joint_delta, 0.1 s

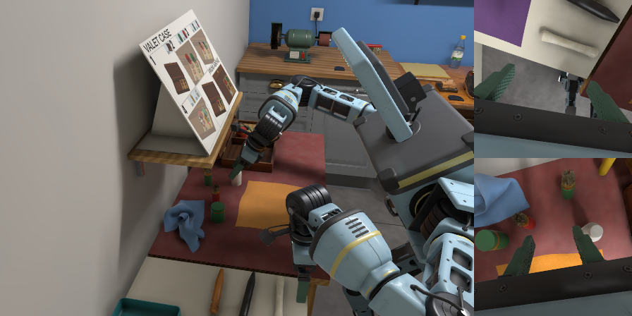R joints 135 35 -97 108 -113 82 -99, 596 -151 104, 52 -7 -85, -11 -99 1, 58. L joints 136 69 -86 123 103 -101 56, 417 322 130, -1 1 -100, 0 -100 -1, 110. Torso joints 308. Base. Camera 536 939 818, 4 -85 -52, -100 -6 2

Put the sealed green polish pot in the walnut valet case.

R490412503453469509546500 L499501500500500501499500 B500500500
